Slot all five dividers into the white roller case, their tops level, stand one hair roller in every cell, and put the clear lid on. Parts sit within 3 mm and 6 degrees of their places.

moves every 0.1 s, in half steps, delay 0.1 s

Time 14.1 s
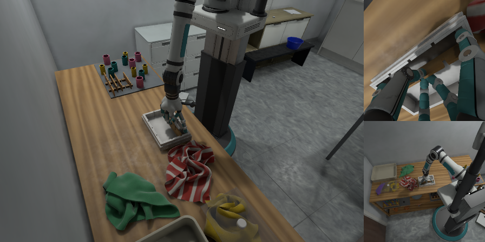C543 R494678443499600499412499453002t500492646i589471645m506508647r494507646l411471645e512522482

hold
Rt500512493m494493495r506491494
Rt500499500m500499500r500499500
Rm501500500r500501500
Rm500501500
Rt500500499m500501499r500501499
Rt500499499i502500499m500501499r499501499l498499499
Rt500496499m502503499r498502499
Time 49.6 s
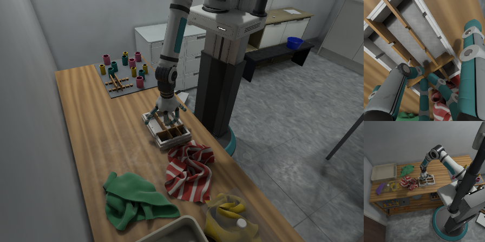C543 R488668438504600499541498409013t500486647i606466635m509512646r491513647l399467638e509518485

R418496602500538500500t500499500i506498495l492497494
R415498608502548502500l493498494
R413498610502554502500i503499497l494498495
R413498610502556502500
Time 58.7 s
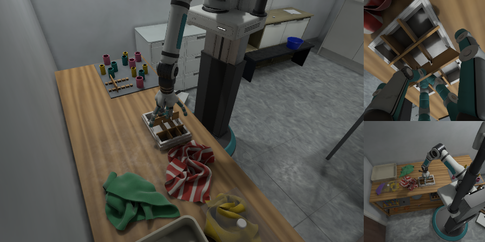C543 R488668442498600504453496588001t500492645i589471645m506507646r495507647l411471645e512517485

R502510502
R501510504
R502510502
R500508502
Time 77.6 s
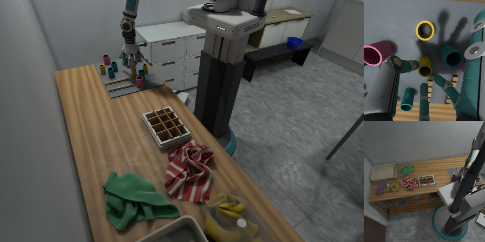C543 R429669562500600500463500407043t500471646i613463629m517524646r482524646l387464629e469513561

hold
hold
R504498499
hold
hold
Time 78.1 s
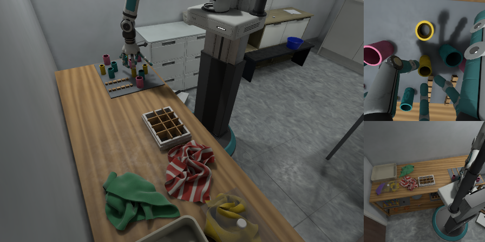C543 R429669562500600500463500407043t500471646i613463629m517524646r482524646l387464629e469513560

hold
R504510501t500502500m499498500r501499500
R504520501t500506500m497496500r503496500
R502524500t500509500m495493500r505493500
R500518500t500504500m498497500r503497500
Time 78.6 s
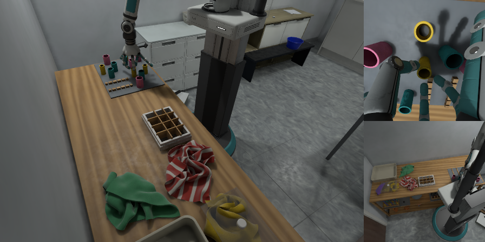C543 R429672562500600500463500407039t500473646i613463629m516522646r483523646l387464629e468514560

R502510500t500504500m497496500r503497500
R504498501t500501500m500499500r501500500
R504480501t500505497i499500501m497496498r503496498l502500502
R502458498t500510495i496501504m495493496r505493496l506502505
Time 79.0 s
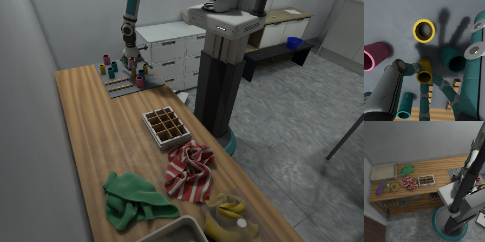C543 R429674562500600500463500407029t500478647i613463629m513519647r486519647l387464629e467517560

R505434495t500512493i493502506m493491494r506491494
R510418487t500511495i493503506r506491495l506502505
R525422463i494502505l506502505
R541438435i494502505l506502505
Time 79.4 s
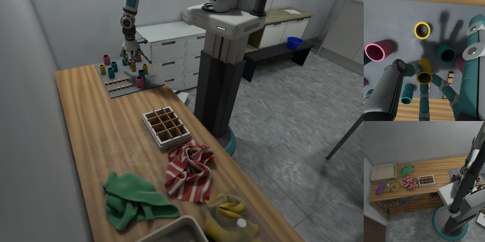C543 R430662561500600500463500407026t500480645i607465635m512518646r487518645l393465634e472506559

R556462406i494502504m495492496l506502504
R567480390498498500500t500511494l506502504
R572492382498496500500i497501502l507502504
R574498382i495502503l507502504
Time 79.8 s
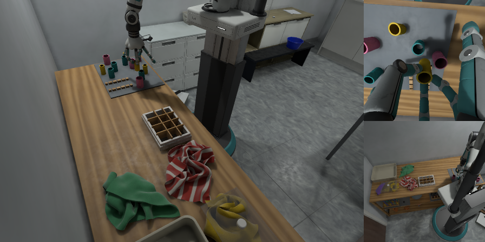C543 R441652542500600500463500407026t500480646i599468640m512518646r487517646l400468640e480496548

R574500382
R574500382498498500500l505502502
R574498382498496500500i497501501l504501502
R574498382
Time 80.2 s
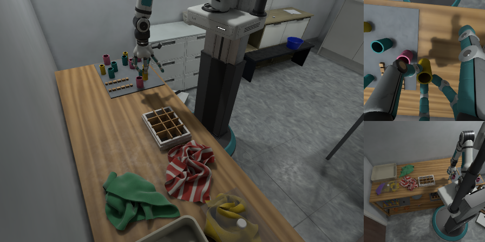C543 R456652517499600501465500406026t500480646i595469643m512518646r487518646l408470644e487494530

R572500380498498498500i497501501r507492495l502501501
R570500380498496498500i496501502
R572498382
R572498382498498500500
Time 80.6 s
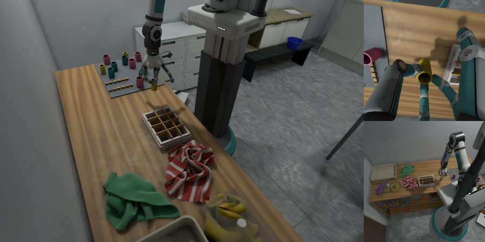C543 R473652488500600501468501405026t500480646i590471645m513518646r487518646l411471645e501494510

R572500382498498500500
R572500382498496498500
R570500380
R570500382498498500500
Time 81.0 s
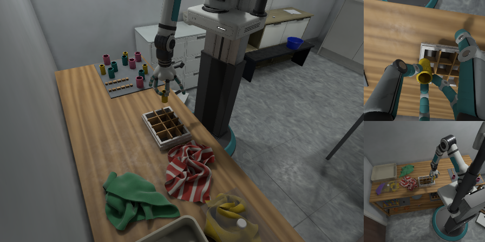C543 R487652465499600501469501405026t500480646i589471645m513518646r487518646l411471645e510497500

R569498384498498500500
R567500390
R556512406
R543524429
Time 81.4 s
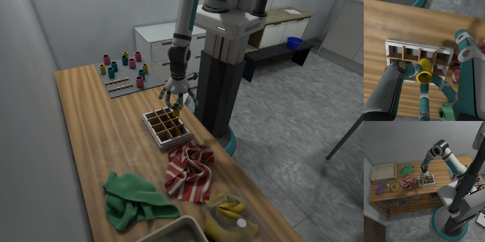C543 R503653437499600501471501404026t500480646i589471645m513518646r487518646l411471645e523505487

R523532461
R508534485
R502522498498498500500
hold
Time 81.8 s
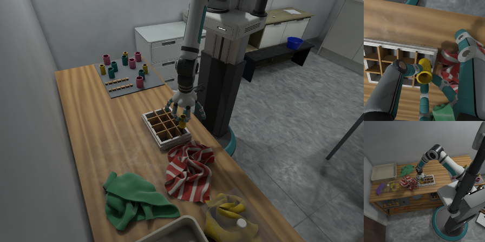C543 R508659429500600501470501404026t500480646i589471645m513518646r487518646l411471645e524511483

hold
Rm493492495
hold
hold
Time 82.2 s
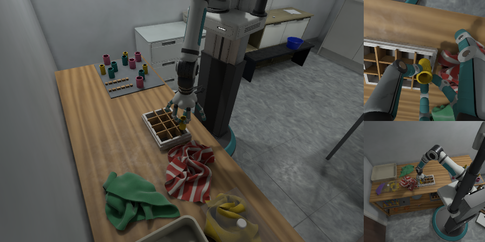C543 R508660429500600500471500404026t500480646i589471645m513518646r487518646l411471645e524512483

R498498504
hold
hold
hold
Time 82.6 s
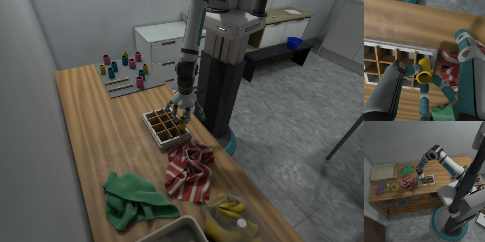C543 R508660429500600500471500404026t500480645i589471645m512518646r487518646l411471645e524512483

R499514504
R499534506
R499548506
R499550504
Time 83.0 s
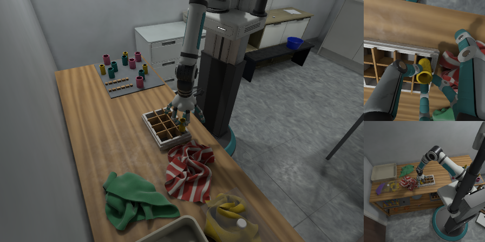C543 R508665430500600500471500404026t500480645i589471645m512518646r487518646l411471645e524514481

R500542502
R502528502
R501512504
hold
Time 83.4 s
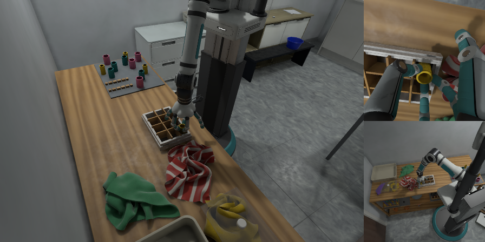C543 R508674430500600501471500404026t500480645i589471645m512518646r487518646l411471645e523522478

hold
hold
R500500502t500508496m495493496r505494496
Rt500503499m498498499r502498499
R500500502t500499500m500501500r500501500
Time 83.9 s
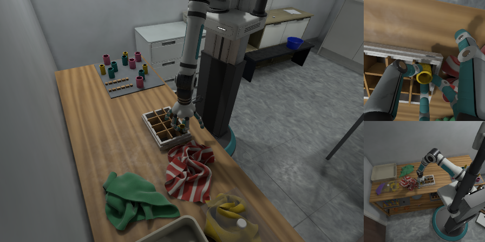C543 R508674430500600500471500404026t500480646i589471645m512518646r487518646l411471645e523522478

R500500502
Rt500499500m501501500r500501500
R500498502r499501500
R500496502t500497500m502503500r498502500
R500492502t500493500i508497496m503504500r497504500l492497496
R501478504i513496492l485495491
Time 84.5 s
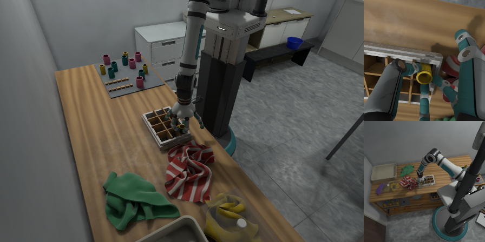C543 R508674430500600500471500404032t500478646i589471645m514520646r486520646l411471645e523522478

R499462506i513496492l484495490
R491456521i513496491m501501501l486495490
R482460542500502500500i512496491l490497493
R471472571500506498500i509497493m501501500l493498494
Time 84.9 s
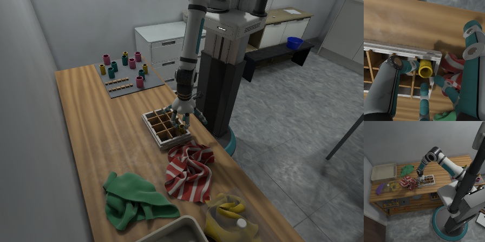C543 R507667433500600500471500404041t500471646i605466635m517523647r483524646l393465634e522514482

R460486594500508498500t500499501l497499497
R451496613500514500500i502499498l498499498
R450498621500518500500l496498496
R448498624500522500500
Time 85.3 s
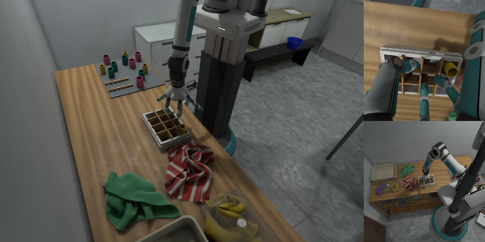C543 R499664450500600500465500406043t500470647i612464630m517524646r483524646l390465632e516508488

R448498624502524500500i501500498l499500499
R448500624502524500500
R448500624500524502500i503499497
R450498625500524502500l498499498
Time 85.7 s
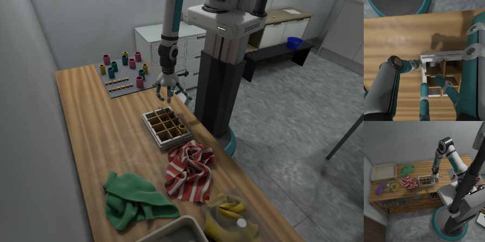C543 R486664479500600500448500415043t500470647i610464632m517524646r483524646l389464631e500503502

R450498625502526500500
R448498624502526500500
R446500624502524500500l499500499
R446500622500524500500
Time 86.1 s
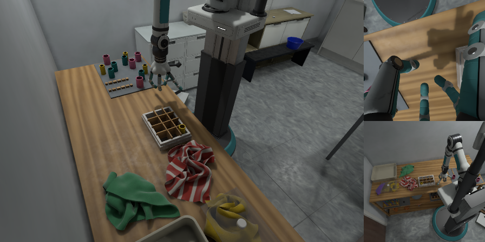C543 R477664503500600500434500425043t500470647i612464630m517524646r483524646l387463629e490501514

R448498624500524500500
R448498624500524500500
R448500624500524500500
R446500624500524500500
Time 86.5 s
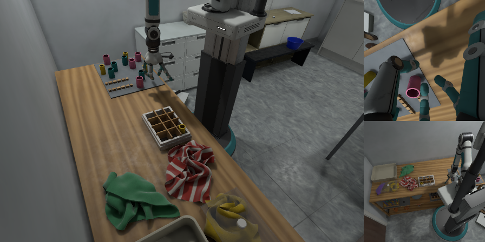C543 R465664529500600500422500437043t500470647i612464630m517524646r483524646l387463629e480501534

R446500622502524500500
R448500620502520500500
R451500617502514500500
R457504601502510502500
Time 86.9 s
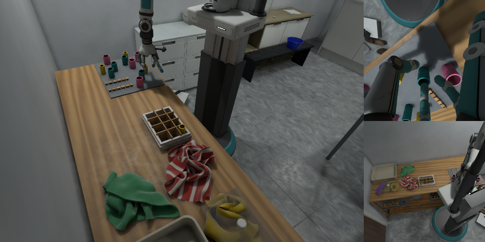C543 R454664555501600499413500452043t500470647i612464630m517524646r483524646l387463629e475502556

R465510582
R477518550502502500500
R489524525
R497516508
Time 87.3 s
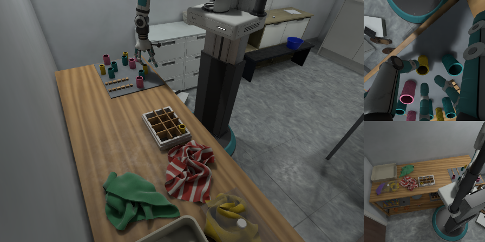C543 R447667572500600500410500456043t500470647i612464630m517524646r483524646l387463629e473506569

R500504502
hold
hold
hold
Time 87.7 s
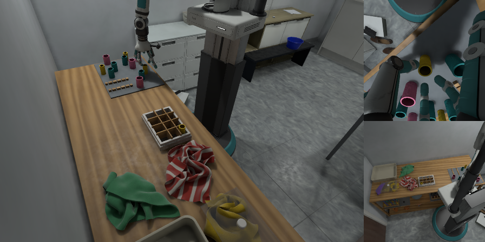C543 R446669574500600500410500456043t500470647i612464630m517524646r483524646l387463629e472508569

hold
R504498499
R504498497
hold
hold
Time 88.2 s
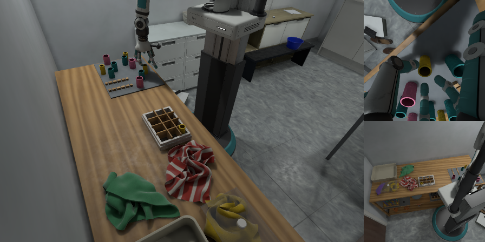C543 R446669573500600500410500456043t500470647i612464630m517524646r483524646l387463629e472508569

hold
R500510500t500504500i501500499m499498501r501498501
R500522500t500506500m497495501r503495501
R502524500t500506499m495492500
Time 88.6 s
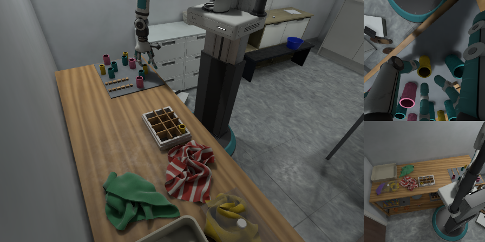C543 R446672573500600500410500456038t500474647i611464631m516523647r484522647l387463629e471510569

R502520500t500506500m496495500r503495500
Rt500502499m499498499r501498499
R502498500t500505498i501500499m497497498r503496498l502500502
R502480498t500509495i498500502m495493495r506493495l505502505
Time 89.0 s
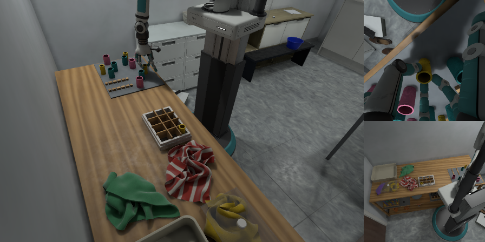C543 R446674573500600500410500456029t500478647i611464631m513518647r486519647l387463629e469513569

R504462497t500513493i495501504m493490494r507490494l506502505
R508442483t500512494i493502505m494491495r507491495l507502506
R519430464i494502505l506502505
R529434433500498500500i494502504l506502505
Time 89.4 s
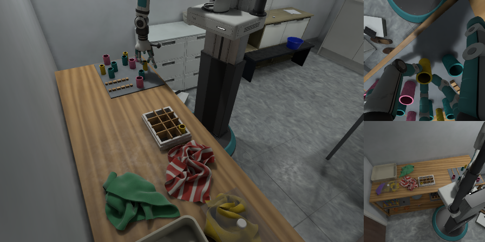C543 R447665571500600500410500456026t500480645i604466636m512517646r487517646l394466635e473506568

R540448408498496500500i494502504l506502505
R549468389498494500500l504501503
R552484382500494500500i494502504
R554494378500494500500
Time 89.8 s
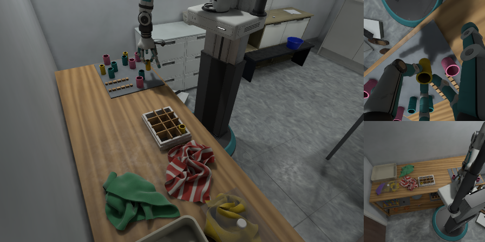C543 R456656550500600500412500453026t500480645i598468640m512517646r487517646l400467640e481495555

R554498376498494500500
R554500376498494500500
R554500376498494498500
R554498376498494498500
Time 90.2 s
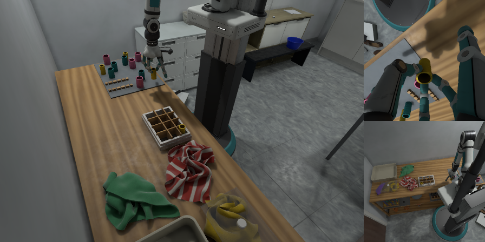C543 R467655523500600501414500449026t500480645i594469643m512517646r487517646l400467640e486493534

R554498376498494500500
R554500376498494500500
R552500376498494500500
R552500376498494500500
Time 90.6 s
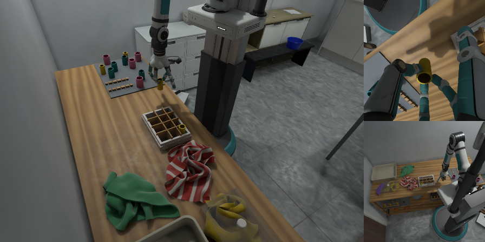C543 R478655497500600501416500445026t500480645i594469644m512517646r487517646l400467640e496494516

R552500376498494500500
R554500376498494498500
R552498378498494498500
R552498380
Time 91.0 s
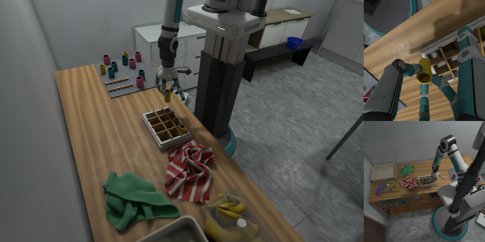C543 R491655467500600501419500441026t500480645i594469644m513517646r487517646l400467640e511498498

R549500383498496500500
R543504399
R535510420
R520518452
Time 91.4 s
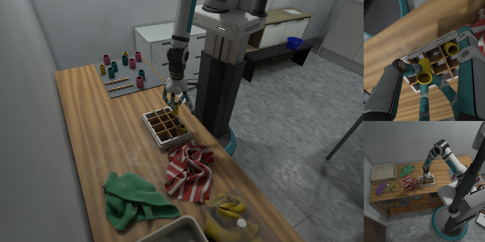C543 R500656446499600501420500440026t500480645i594469644m513517646r487517646l400467640e518502491

R509524479
R503516494
hold
R500498502
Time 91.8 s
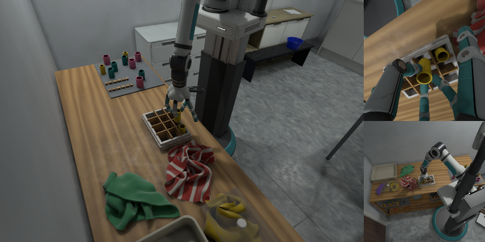C543 R502660441500600500420500440026t500480645i594469644m513517646r487517646l400467640e520508487

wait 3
R499498504
R497498506
Rm494493496r508492495
hold
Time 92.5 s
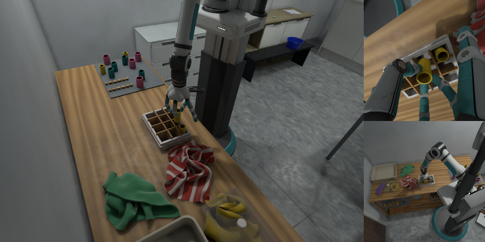C543 R501660441500600500420500440026t500480645i594469644m513517646r487517646l400467640e519508487

hold
R502516502
R499534504
R499548504
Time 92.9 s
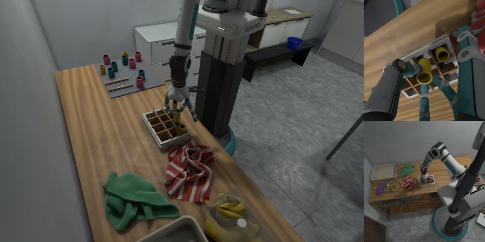C543 R501661441500600500420500440026t500480645i594469644m513517646r488518646l400467640e519509486

R500550502
R502542502
R500528502
R499514504
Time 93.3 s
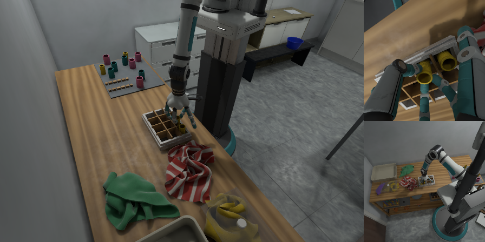C543 R501672441500600500420500440026t500480645i594469644m513517646r488518646l400467640e518517482

hold
hold
hold
Rt500505498m496496498r504495498
R500500502t500499500m500499500r500499500
